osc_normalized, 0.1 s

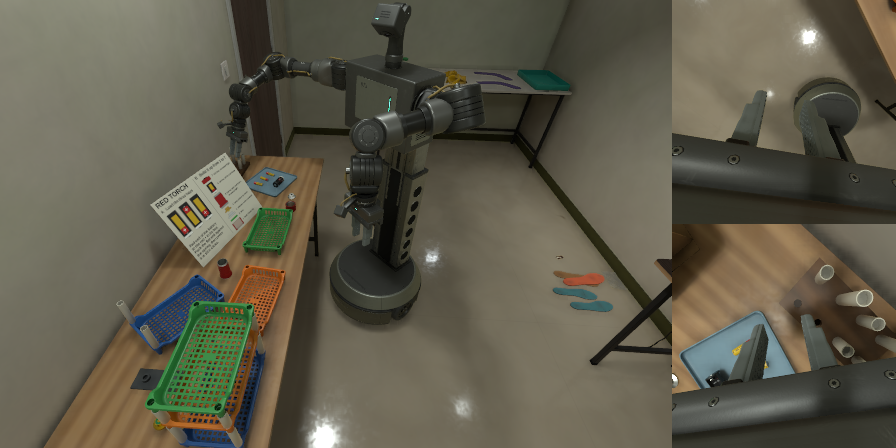R 510 -560 160, 34 5 -94, 15 -99 0, 36. L 576 412 337, 0 1 -100, -13 -99 -1, 36. Base. Camera 1055 876 943, -49 -58 -65, -77 64 1

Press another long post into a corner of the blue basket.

[0.012, -0.064, -0.017, 0.001, -0.002, -0.111, 0.34, 0.000, 0.000, 0.000, 0.000, 0.000, 0.000, 0.34, 0.000, 0.000, 0.000]
